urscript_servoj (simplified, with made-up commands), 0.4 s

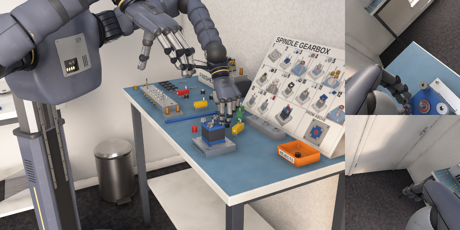R joints 100 43 -67 103 -108 97 -126, 560 -184 383, 0 0 -100, 100 0 0, 96, tips 15 -12 123, 21 106 124, 4 106 125, -13 107 122, -28 104 102. L joints 111 52 -133 107 93 -25 3, 532 199 107, 0 1 -100, -68 73 1, 7, tips 15 -34 123, 24 -56 125, 6 -56 125, -9 -41 57, -21 -40 52. Torso joints 744. Base. Camera 939 -806 575, -47 80 -38, 87 49 -5
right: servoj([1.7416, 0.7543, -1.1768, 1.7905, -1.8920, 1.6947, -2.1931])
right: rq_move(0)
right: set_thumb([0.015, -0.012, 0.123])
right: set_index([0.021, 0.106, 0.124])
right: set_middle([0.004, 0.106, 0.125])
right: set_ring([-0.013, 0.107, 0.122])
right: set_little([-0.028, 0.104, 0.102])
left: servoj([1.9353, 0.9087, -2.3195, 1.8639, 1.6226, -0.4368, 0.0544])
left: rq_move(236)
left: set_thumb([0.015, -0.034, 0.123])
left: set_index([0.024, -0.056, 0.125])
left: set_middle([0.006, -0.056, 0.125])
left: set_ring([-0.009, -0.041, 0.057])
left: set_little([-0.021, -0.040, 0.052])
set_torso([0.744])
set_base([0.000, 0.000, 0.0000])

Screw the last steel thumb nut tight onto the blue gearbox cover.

right: servoj([1.7441, 0.7526, -1.1760, 1.7888, -1.8907, 1.6971, -2.1936])
left: servoj([1.6984, 0.9305, -1.9964, 1.6602, 2.1227, -0.7517, -0.8670])
left: rq_move(255)
left: set_thumb([0.016, -0.042, 0.121])
left: set_index([0.022, -0.048, 0.123])
left: set_middle([0.006, -0.052, 0.123])
left: set_ring([-0.010, -0.041, 0.057])
left: set_little([-0.021, -0.042, 0.051])
set_torso([0.743])
set_base([0.000, 0.000, 0.0002])
